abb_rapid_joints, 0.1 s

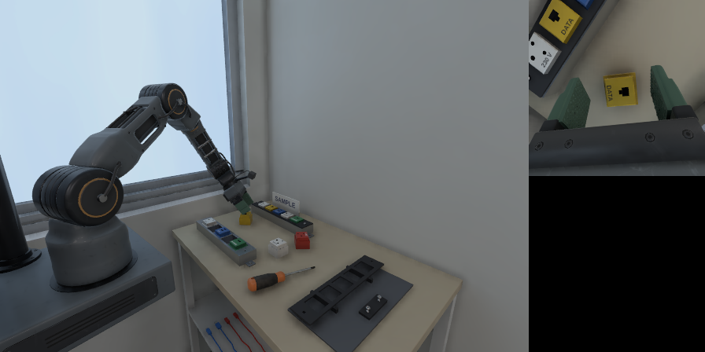R joints -21 48 93 -54 42 -65, 589 90 74, 34 -45 -83, -79 -61 0, 72. Torso joints 520. Base. Camera -28 -588 438, 70 66 -26, 68 -73 -2
MoveAbsJ [-20.6,47.7,93.1,-53.6,42.0,-65.0], vmax, fine, tool0;
g_MoveTo 71.8;
Set_torso [519.6];
Set_base [0.0,0.0,0.0];

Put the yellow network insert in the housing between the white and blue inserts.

MoveAbsJ [-20.6,48.1,92.7,-53.9,42.3,-64.3], vmax, fine, tool0;
